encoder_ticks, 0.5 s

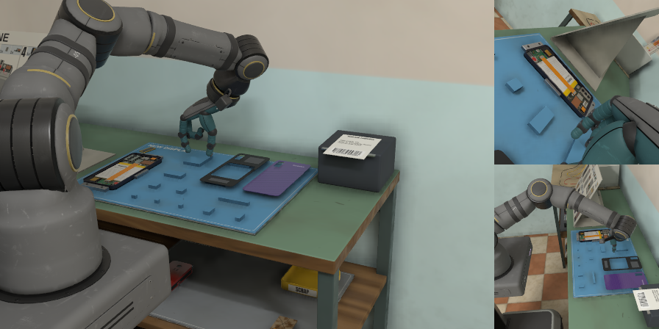R joints -31 67 -59 72 -91 -91 55, 553 91 875, 2 1 -100, -1 100 1, 22, tips 13 16 105, 13 64 106, 6 37 63. Torso joints 535. Base. Camera -392 -516 1278, 82 44 -36, 46 -89 -3
1697,2808,1374,2864,1018,1014,2675,22,13,16,105,13,64,106,6,37,63,535,0,0,2048

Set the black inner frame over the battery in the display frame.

1800,2847,1385,2762,1017,984,2685,58,13,-10,104,13,88,105,6,37,63,535,0,0,2048
